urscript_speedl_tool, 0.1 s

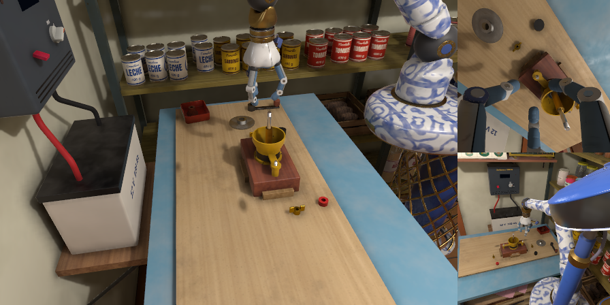R 71 390 776, 1 100 0, 45 0 -89, 50, tips 0 -32 147, 29 17 147, -29 17 147. Base. Camera 593, -3 60 80, 100 5 0

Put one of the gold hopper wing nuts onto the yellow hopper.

speedl(in_tool([0.035, -0.139, 0.177, -0.03, -0.03, 0.43]), a=5)
rq_move(186)
set_thumb([0.000, 0.046, -0.020])
set_index([-0.073, -0.038, -0.030])
set_middle([0.082, -0.038, -0.030])
set_base([0.000, 0.000, 0.00])
